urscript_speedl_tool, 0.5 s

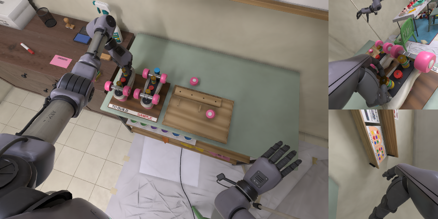R 369 570 44, 82 44 37, 18 -80 57, 96, tips 15 -12 123, 26 105 124, 5 106 125, -16 106 122, -40 102 103. L -202 710 492, 1 100 0, -83 1 56, 11, tips 14 -27 109, 22 -62 110, 5 -45 63, -12 -43 57, -28 -40 51. Base. Head 33 69. Camera 869, 0 93 36, 100 0 0

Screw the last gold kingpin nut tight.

speedl(in_tool([0.000, 0.000, 0.000, 0.00, 0.00, 0.00]), a=5) # right
rq_move(0) # right
set_thumb([0.000, 0.000, 0.000]) # right
set_index([0.000, 0.000, 0.000]) # right
set_middle([0.000, 0.000, 0.000]) # right
set_ring([0.000, 0.000, 0.000]) # right
set_little([0.000, 0.000, 0.000]) # right
speedl(in_tool([-0.002, 0.007, 0.001, -0.01, 0.01, -1.72]), a=5) # left
rq_move(203) # left
set_thumb([0.000, 0.014, 0.000]) # left
set_index([0.000, -0.012, 0.000]) # left
set_middle([0.000, 0.000, 0.000]) # left
set_ring([0.000, 0.000, 0.000]) # left
set_little([0.000, 0.000, 0.000]) # left
set_base([0.000, 0.000, 0.000])
set_head([0.00, 0.00])
